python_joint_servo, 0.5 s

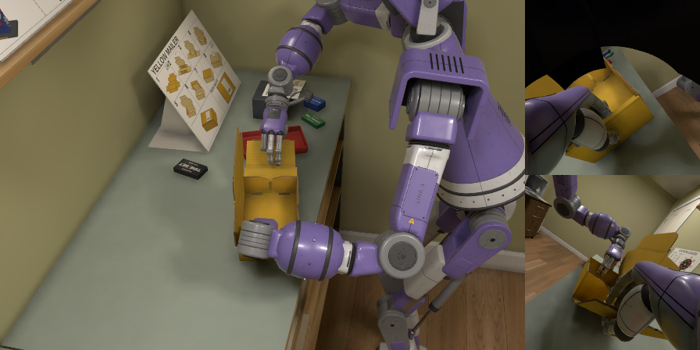R joints 106 45 -115 106 -26 20 92, 414 -3 920, 1 40 -92, 4 92 40, 19, tips 15 31 122, 23 64 124, 6 66 123, -10 40 64. L joints 29 40 5 93 87 -95 -83, 396 286 860, 6 -17 -98, -5 98 -18, 3, tips 16 -47 123, 23 -66 125, 6 -65 124, -10 -43 55. Torso joints 463. Base. Camera 204 1338 1921, 14 -78 -61, -99 -15 -4
right.servo_j([1.856, 0.786, -2.016, 1.850, -0.446, 0.347, 1.605])
right.gripper.move(0.019)
right.move_thumb(0.015, 0.031, 0.122)
right.move_index(0.023, 0.064, 0.124)
right.move_middle(0.006, 0.066, 0.123)
right.move_ring(-0.010, 0.040, 0.064)
left.servo_j([0.501, 0.698, 0.081, 1.615, 1.521, -1.660, -1.444])
left.gripper.move(0.003)
left.move_thumb(0.016, -0.047, 0.123)
left.move_index(0.023, -0.066, 0.125)
left.move_middle(0.006, -0.065, 0.124)
left.move_ring(-0.010, -0.043, 0.055)
torso.move(0.463)
base.move(0.000, 0.000, 0.000)

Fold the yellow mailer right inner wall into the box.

right.servo_j([2.206, 0.433, -2.274, 1.901, -0.398, 0.133, 1.923])
right.gripper.move(0.044)
right.move_thumb(0.015, 0.014, 0.125)
right.move_index(0.023, 0.074, 0.126)
right.move_middle(0.006, 0.074, 0.125)
right.move_ring(-0.010, 0.040, 0.066)
left.servo_j([0.523, 0.704, -0.009, 1.682, 1.385, -1.635, -1.346])
left.gripper.move(0.000)
left.move_thumb(0.020, -0.076, 0.106)
left.move_index(0.021, -0.051, 0.120)
left.move_middle(0.006, -0.051, 0.119)
left.move_ring(-0.010, -0.042, 0.056)
